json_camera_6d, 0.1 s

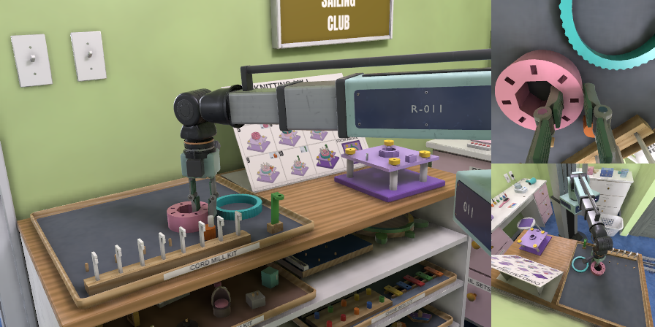R -90 102 1029, 5 96 28, 98 1 -22, 23. Base. Camera 421, -5 -96 -28
{"arm": {"position": [-0.090, 0.102, 1.029], "rotation": [0.213, -0.285, 0.934, 0.976, 0.015, -0.218], "gripper": 0.023}, "base": [0.000, 0.000, 0.000]}

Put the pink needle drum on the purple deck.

{"arm": {"position": [-0.090, 0.080, 1.023], "rotation": [0.213, -0.285, 0.934, 0.976, 0.014, -0.218], "gripper": 0.000}, "base": [0.000, 0.000, 0.000]}
